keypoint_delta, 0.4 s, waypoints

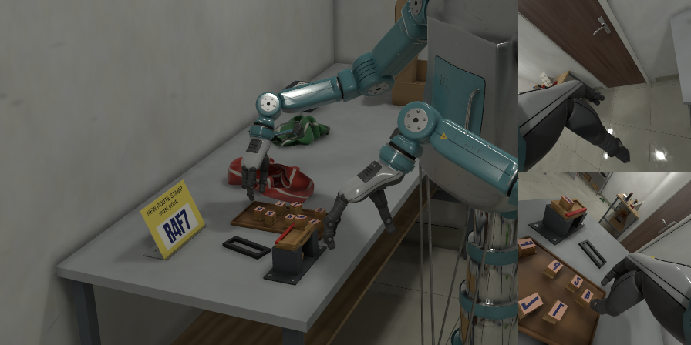R -48 905 2017, 0 100 0, -51 0 -86, 20, tips 15 23 124, 16 72 125, 6 43 74. L 146 698 1359, 0 100 0, 95 0 31, 96, tips 15 12 123, 21 -106 124, 4 -106 125. Base. Camera 984, -2 39 92, 100 5 0

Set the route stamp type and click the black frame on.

R505550497502500505498500497t500500500i500500500m500500500 L500500500
